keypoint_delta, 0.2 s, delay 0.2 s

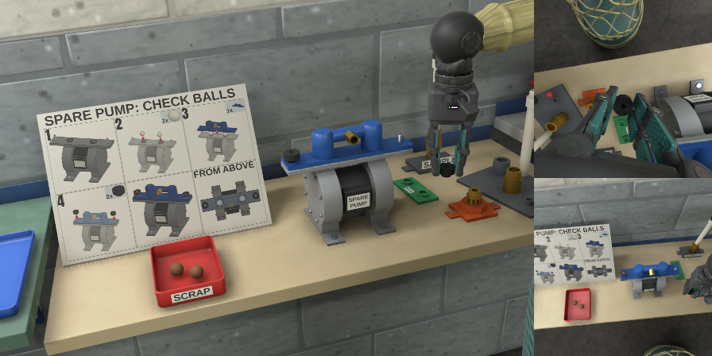R 301 462 935, 0 100 0, -98 0 20, 28. Camera 1406, -3 45 89, 100 8 0

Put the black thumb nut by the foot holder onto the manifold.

R475443524488499529514500472
